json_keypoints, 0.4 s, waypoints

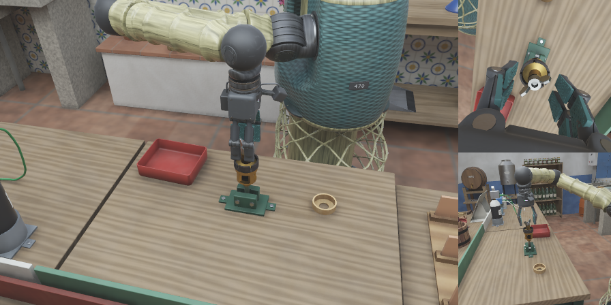R 588 -382 189, -1 0 -100, 96 -28 -1, 63. Camera 1334 -431 754, -79 1 -62, 5 100 -4
{"arm": {"points": [588.7, -382.5, 308.9, 548.0, -370.9, 189.3, 627.2, -394.0, 188.6]}}

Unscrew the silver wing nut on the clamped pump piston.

{"arm": {"points": [589.4, -382.0, 309.6, 570.1, -345.1, 189.8, 606.9, -419.0, 189.5]}}
